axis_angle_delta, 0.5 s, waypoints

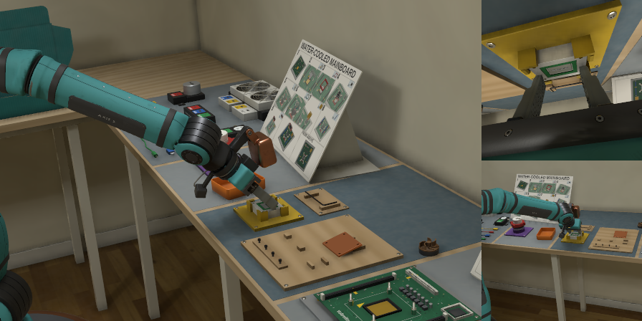R 585 404 34, 33 56 -76, -86 51 0, 49. Camera 1596 -920 763, -59 73 -35, 79 60 -8

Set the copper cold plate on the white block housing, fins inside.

position: 7.5 -2.2 1.7; rotation: 0.94 -0.20 0.27 1.9; gripper: 7.5
